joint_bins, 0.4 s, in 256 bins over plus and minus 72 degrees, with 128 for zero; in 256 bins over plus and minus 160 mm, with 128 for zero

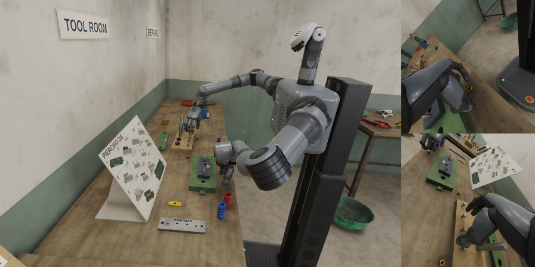R joints 44 90 -57 99 127 -53 -65, 520 -360 109, 0 0 -100, 36 93 0, 68, tips 17 5 123, 27 88 125, 6 89 125, -16 89 121. L joints 49 66 -84 137 67 -42 -23, 315 46 23, 1 4 -100, 21 98 4, 16, tips 17 -24 108, 26 -69 109, 6 -44 75, -13 -41 66. Torso joints 685. Base. Camera 385 976 633, 7 -92 -38, -99 -10 6

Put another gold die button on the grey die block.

128 128 128 128 128 128 128 180 128 128 128 128 128 128 128 128 128 128 128 128 127 127 128 126 130 131 125 43 128 128 128 128 128 128 128 128 128 128 128 128 128 128 128 128
